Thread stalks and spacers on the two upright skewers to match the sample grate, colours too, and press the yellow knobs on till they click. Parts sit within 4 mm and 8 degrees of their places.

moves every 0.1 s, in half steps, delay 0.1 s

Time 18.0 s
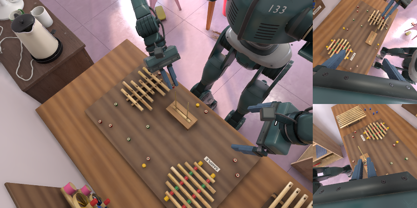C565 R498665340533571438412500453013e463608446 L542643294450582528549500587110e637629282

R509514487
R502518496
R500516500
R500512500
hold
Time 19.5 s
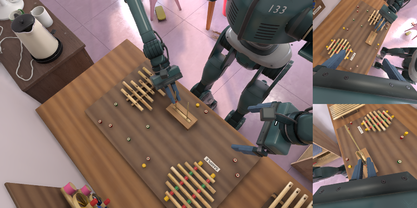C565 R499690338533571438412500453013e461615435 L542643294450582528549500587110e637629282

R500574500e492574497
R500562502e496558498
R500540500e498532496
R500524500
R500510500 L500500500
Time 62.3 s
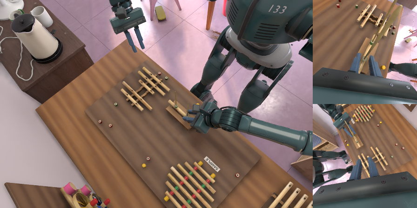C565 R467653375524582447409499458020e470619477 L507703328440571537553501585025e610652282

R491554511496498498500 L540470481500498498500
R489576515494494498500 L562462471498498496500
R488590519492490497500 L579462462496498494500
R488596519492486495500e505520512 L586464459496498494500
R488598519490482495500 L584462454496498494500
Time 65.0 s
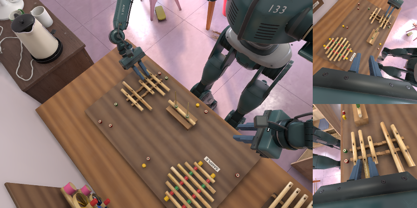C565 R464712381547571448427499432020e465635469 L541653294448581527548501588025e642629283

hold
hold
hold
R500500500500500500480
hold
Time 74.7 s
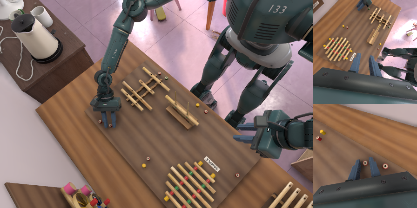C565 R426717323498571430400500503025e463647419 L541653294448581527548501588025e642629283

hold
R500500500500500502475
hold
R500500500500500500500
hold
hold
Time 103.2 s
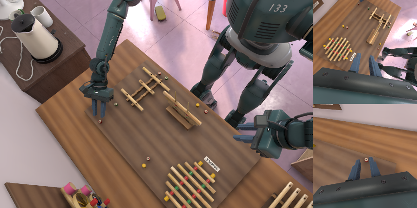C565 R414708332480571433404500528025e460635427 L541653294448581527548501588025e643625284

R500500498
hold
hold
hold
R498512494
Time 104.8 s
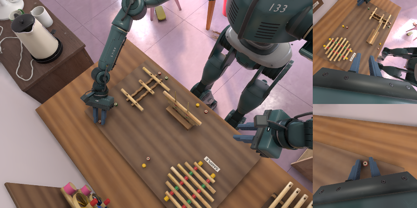C565 R412717328480571433404500529025e463645420 L541653294448581527548501588025e643625284

hold
hold
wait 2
R502498500
R502496502
R502490504
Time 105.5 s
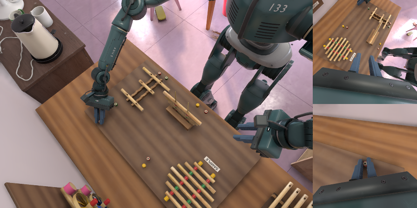C565 R413717328480571433404500529013e463645420 L541653294448581527548501588025e643625284

R502482506
R511466513
R528446520
R550432522 L500500500
R571434520500500500500
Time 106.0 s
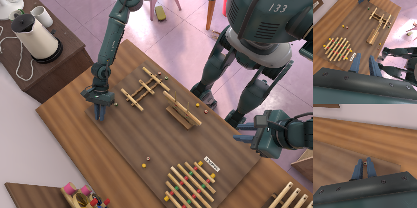C565 R416709330480571433404500529013e461635425 L541653294448581527548501588025e643625284

R569450515
R551468512
R536482505
R532484503
R532484503
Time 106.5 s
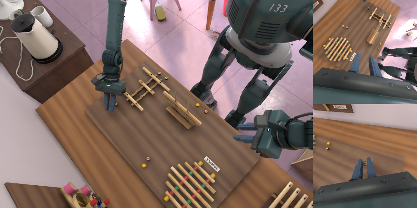C565 R430697334480571433404500529013e463612426 L541653294448581527548501588025e642625284

R534484503500502500500e498496526
R546480502e490516545
R568468503e487532565
R586454503e489538565
R594450501e494532550
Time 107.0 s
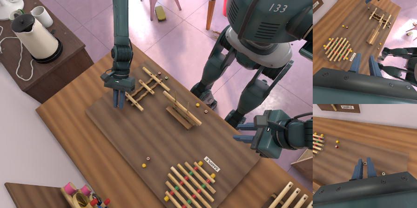C565 R442692335479571433405500530013e461613436 L541653294448581527548501588025e642625284

R594450499e498516526
R592452499e502494504
R592452499
R594452497
R595452495
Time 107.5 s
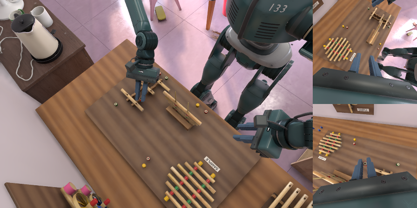C565 R467678336479571433405499530013e461615442 L541653294448581527548501588025e642625284

R595454495
R587460497e509468463
R574468498e511468461
R558478497
R536492497
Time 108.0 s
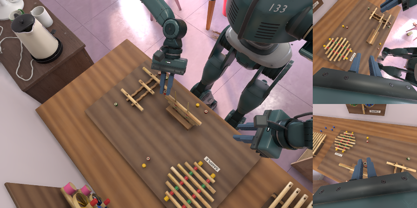C565 R491667336479571433405499530013e463608434 L541653294448581527548501588025e642625284

R518500499
R508502501
hold
hold
hold
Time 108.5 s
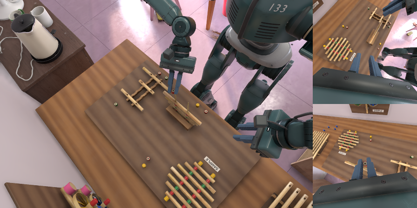C565 R496666336479571433404500530013e463607430 L541653294448581527548501588025e642625284

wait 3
R506500504
R511502511
R509508509
R504514504
R502516502
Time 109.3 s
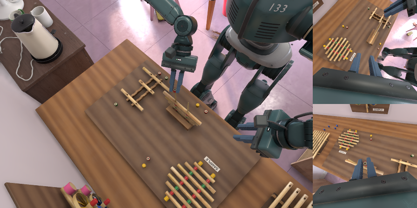C565 R498667337479571433405500530013e463608430 L541653294448581527548501588025e643625284

R502512500
hold
hold
hold
R498514500
R500532500e497514492
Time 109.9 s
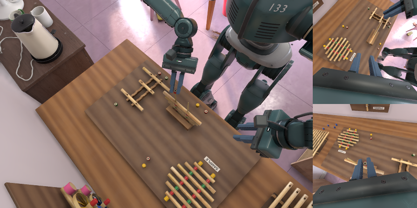C565 R498669337479571433405500530013e463609430 L541653294448581527548501588025e643625284

R500556500e493530487
R500572500e493546481
R500574502e493550483
R500562502
R500542500
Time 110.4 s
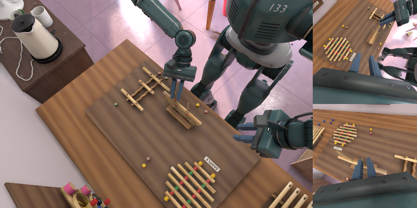C565 R498684337479571433405500530013e461618426 L541653294448581527548501588025e643625284

R500524500
R500510500
hold
hold
R500500500
R500500500500500500512
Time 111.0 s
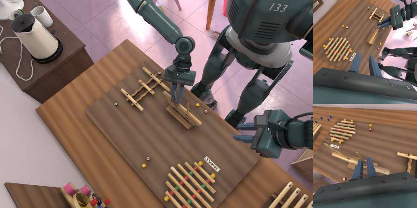C565 R498690337479571433405500530013e461623425 L541653294448581527548501588025e643625284

hold
hold
hold
R500498502 L500502502
R501490508500498500500 L497512508
R505482516500496500500 L497526518502500502500
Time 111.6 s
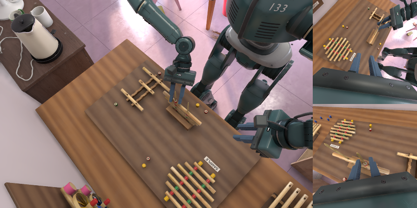C565 R498690337479571433405500530025e461623425 L541653294448581527548501588025e643625284

R507480535500490500500 L495546536
R506482553502484500500e495476566 L492566552502500504500
R497488564504476500500e499482590 L489578563504502504500
R489488565506472498500e503492611 L486582569504502504500
R476478554508472499500e512480605 L486582571504502506500
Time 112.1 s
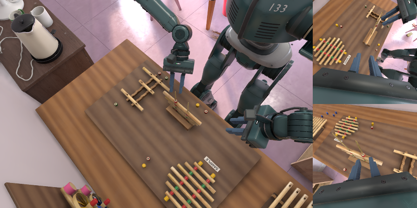C565 R498686348487572432402499518025e460619439 L539667304446579529549501587025e643629284

R463464541512474499500e519466588 L486582569504502506500
R450448528514476499500e520474580 L489580565504504506500
R442438523512476501500e521490568 L487578563504504506500
R438432527512474501500e520494558 L485578561504502506500
R437432533510470501500 L487582561506502506500
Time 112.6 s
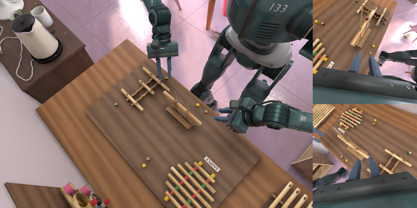C565 R487675359502579438400499495025e464615463 L535689322443575533551501586025e637636282

R441434539508468501500 L488576553506502506500
R444438546504466500500 L489564541504502506500
R452446546502468500500 L490546527
R460458543500472500500 L493530513
R474472530498480500500 L496514506
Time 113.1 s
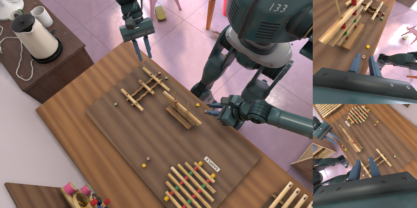C565 R471658370518582446405499467025e469616475 L531707335440571537553500585025e628647282

R484484519498488500500
R493494509500494500500
R498498504 L500500498
hold
hold
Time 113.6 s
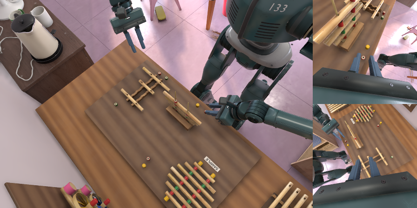C565 R467653375524582447410499457025e470618477 L531709336440571537553500585025e627649282

hold
Re500508498 L496514502
L492528503
L490534505
L490532505500500502500
L492528505
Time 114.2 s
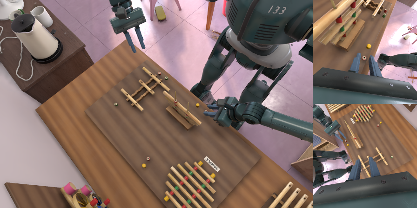C565 R467653375524582447410499457025e470619477 L529714336440571537552500585025e625652282

L494518502
hold
L500502500
hold
hold
L500500500500500500475
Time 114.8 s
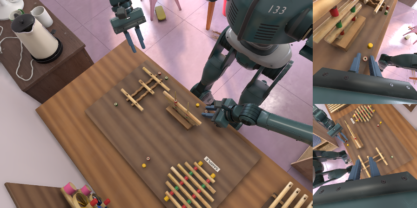C565 R467653375524582447409499457025e470619477 L528718337440571537553501585025e624655283

hold
hold
hold
hold
L500496500
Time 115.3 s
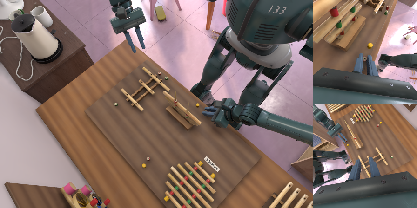C565 R467653375524582447409499458025e470619477 L528718337440571537553501585012e624655283

L502492498
L504484496
L504474494
L501448486
L496420478e513448489
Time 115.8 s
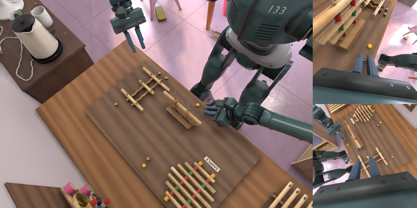C565 R467653375524582447409499458025e470619477 L529713336440571537552501585012e625653282

L486404471e507442489
L476402468e497448492
L468400471e491452491
L464402473500500498500
L458404479
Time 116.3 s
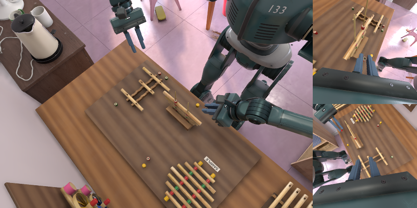C565 R467653375524582447409499457025e470619477 L524687328439571537552501585012e626640280

L453408486500500500500
L457422491
L462440493
L472464496
L482484499
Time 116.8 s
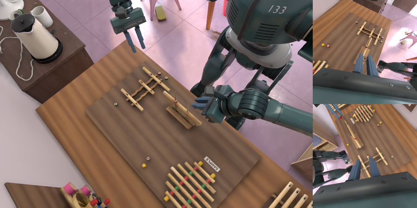C565 R467653375524582447409499458025e470619477 L513667325440571537552500585012e617632279

L492496497500500502500
hold
L500502500
hold
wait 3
L492500505
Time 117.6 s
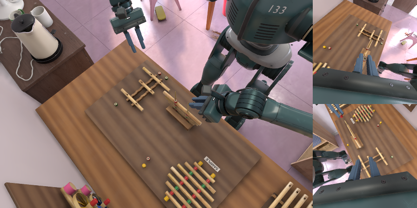C565 R467653375524582447409499457025e470619477 L511666325439570537552501585012e615631279

L485500511
L481504515
L483506515
L489514509
L496518504
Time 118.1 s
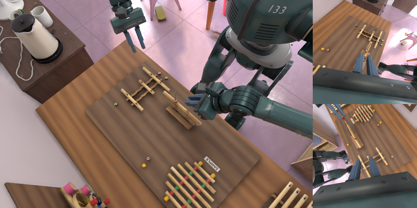C565 R467653375524582447409499458025e470619477 L508667328439571537553501585012e610631279

L498516500
L500510500
hold
hold
hold
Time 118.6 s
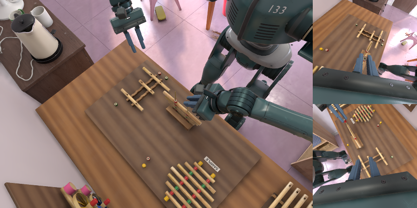C565 R467653375524582447409499457025e470619477 L507670328439570537552501585012e610633279

L500516500e500500500
L500532500e500506500
L500554500
L500572500
L500572500
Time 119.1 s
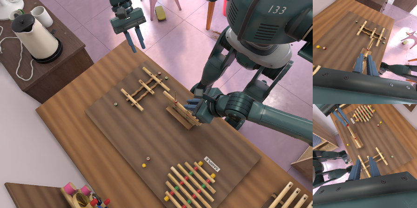C565 R467653375524582447409499458025e470619477 L507678328439570537553501585012e610635279

L500562500
L500542500
L500526500
L500512500
hold
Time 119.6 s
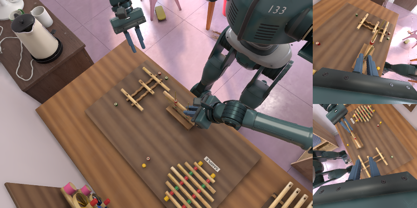C565 R467653375524582447409499458025e470619477 L507691328439570537552501585012e609642280

hold
R498500500500500500495 L500502500500500498513
hold
R500500500
hold
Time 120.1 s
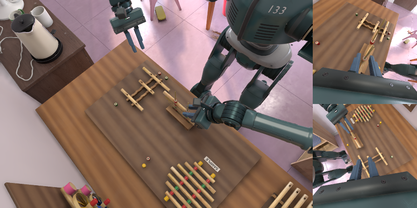C565 R467653375524582447409499457020e470619477 L507691328440571537552500585025e609642280

R500506502 L504494498
R500518504498498500500 L508484495
R499540510496496498500 L523472484
R501566518492492495500 L542464471500498500500
R500584526492490495500 L561462459
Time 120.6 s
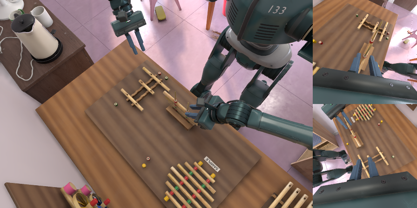C565 R467659376526580446410499456020e470621478 L511687326439571537552501585025e612640279

R500594530492492495500 L570460449500498500500e588472505
R497596532492490495500 L575462446498498498500
R499598532492486497500 L571460443498498496500
R499600532492480497500 L563452441497498492500
R502598528494476496500 L549440442495498490500
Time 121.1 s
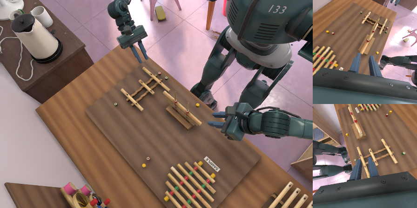C565 R467685384535575444416499446020e473629484 L529676312440572534550501587025e635634281

R502590522494478496500 L535432443493498489500
R505576514496482498500 L525426444493498487500
R505556508498486498500 L522430452495498490500
R506536502498492500500e487502481 L521442460495498492500
R504520498 L519460467496498494500
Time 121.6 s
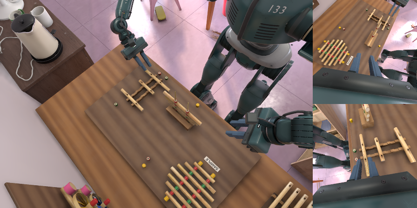C565 R467705388547571448426499432020e470633479 L538658298446579529548501588025e641629283

L514476481
R500502500 L507488489
hold
hold
hold
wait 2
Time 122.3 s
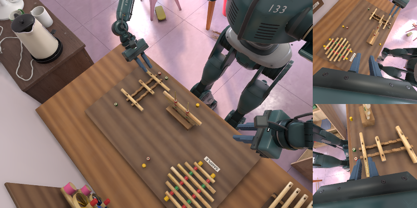C565 R468707388547571448427499432020e469633478 L541653294448581528548501588025e642627284

R502512496
R507524492
R509532489502498498500
R509532489
R507526492500500500500
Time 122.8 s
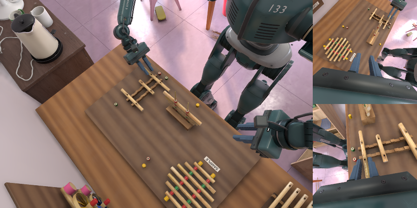C565 R469712386548571449427500431020e468634475 L541653294448581528548501588025e642627284

R504516496
R502506498
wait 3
R500500500500500500480
hold
hold
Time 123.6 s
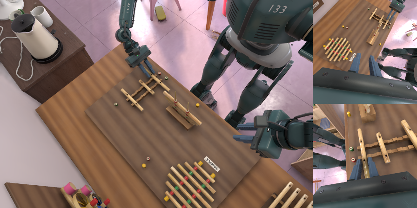C565 R470715385547571449427499432019e467635473 L541653294448581528548501588025e642627284

hold
hold
R500496500
R500492500
R500482498
R502472496
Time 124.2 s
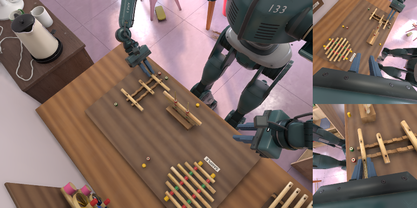C565 R470714385547571449427499432013e467635474 L541653294448581528548501588025e642627284

R511444487
R522418476500502500500
R535410465 L502500500
R548414454e499472492
R559424444500498500500e488468475
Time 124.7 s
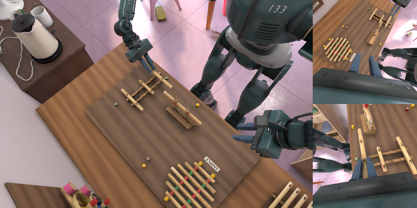C565 R475698381546572448426499432013e468631477 L541653294448581528548501588025e642627284

R563432437
R564436429500498500500
R556438424500498500500
R548438422e480462424
R542438421498500498500e486456425
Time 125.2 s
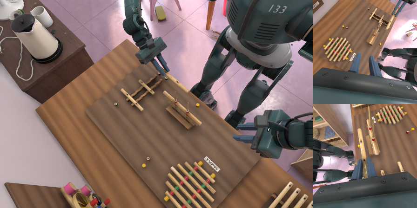C565 R491679364547573450427499431013e464623465 L541653294448581528548501588025e642627284

R534446430
R525456442
R515476461
R510494477
R505500488498502500500
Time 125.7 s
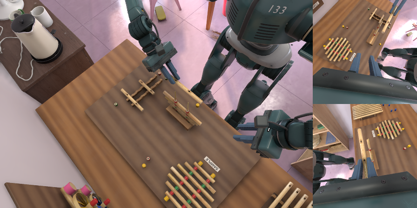C565 R500667347548572449428499431013e462614448 L541653294448581528548501588025e642627284

hold
hold
hold
hold
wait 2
R497500492
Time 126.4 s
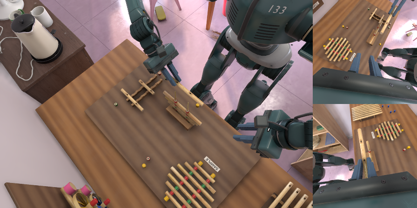C565 R500667345547571448427499432013e462614447 L541653294448581528548501588025e642627284

R491500481
R490502475500498500500
R490502475
R493508481
R497516492
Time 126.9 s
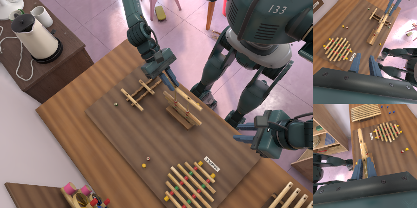C565 R498667340548571449428499431013e461614443 L541653294448581528548501588025e642627284

R498516498
R500510500
R500506500
hold
hold
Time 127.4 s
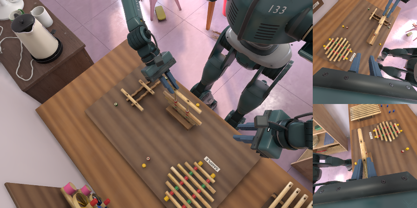C565 R498670340548571449428499431013e461616441 L541653294448581528548501588025e642627284

hold
R500510500
R500526500
R500548500
R500564500e497518484
R500564500e497520486
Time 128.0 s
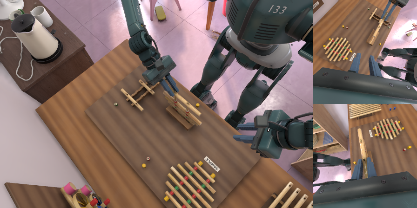C565 R498677340548571449428499431013e460618440 L541653294448581528548501588025e642627284

R500552500
R500534500
R500522500
hold
hold
